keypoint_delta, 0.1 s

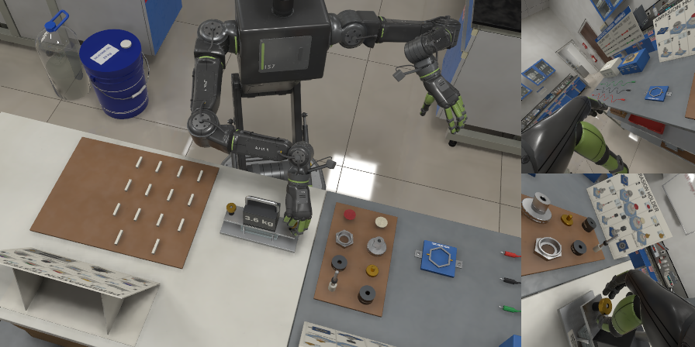R 122 1411 774, -27 96 -7, 26 0 -97, 35, tips 15 21 124, 24 72 126, 7 72 125, -10 40 66, -21 39 59. L 551 1240 1029, 16 97 -20, -60 26 76, 96, tips 15 12 123, 21 -106 124, 4 -106 125, -13 -107 122, -28 -104 102. Base. Camera 1510, 1 83 56, 100 -2 0

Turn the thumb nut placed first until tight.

R496499504495500492516500490t500500500m500500501r500500500l500500500 L500500500 B500500500
